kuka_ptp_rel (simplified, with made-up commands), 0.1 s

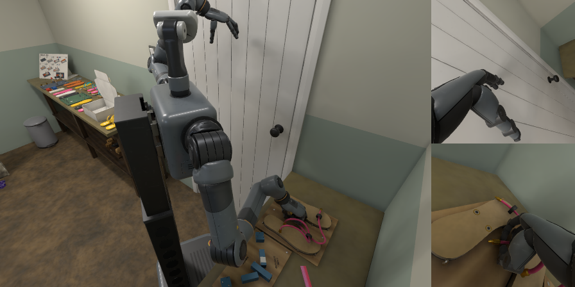R joints -5 31 -44 105 -21 -82 92, 435 -223 1, 0 -6 -100, 75 -66 4, 2, tips 17 33 107, 25 60 109, 6 43 74, -13 40 66. L joints -22 92 87 125 108 -97 12, 353 372 660, 27 19 -95, -91 37 -19, 96, tips 17 13 122, 29 -106 123, 6 -107 125, -18 -107 121. Torso joints 761. Base. Camera -68 -663 848, 27 77 -58, 94 -35 -3

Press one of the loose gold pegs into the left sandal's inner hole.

R: PTP_REL {A1 0.04, A2 -0.02, A3 -0.01, A4 -0.08, A5 0.01, A6 0.02, A7 0.01}
R: GRIP(4.7)
